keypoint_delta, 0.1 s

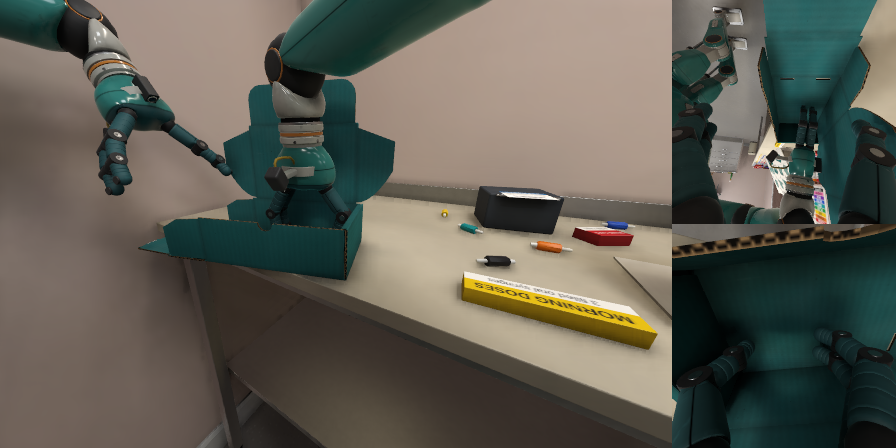R -42 141 348, 3 99 12, -95 -1 30, 65, tips 0 -42 145, 12 40 146, -12 40 146. L -229 38 343, 53 83 -18, 31 1 95, 126, tips 0 84 140, 12 -83 141, -12 -83 141. Base. Head 22 19. Camera 162, 0 32 95, 100 0 0

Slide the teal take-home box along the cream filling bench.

R521500502504500498496500502t500500500i500500500m500500500 L510507515502497500502498500t500500499i500499500m500500500 B500500500 E499500
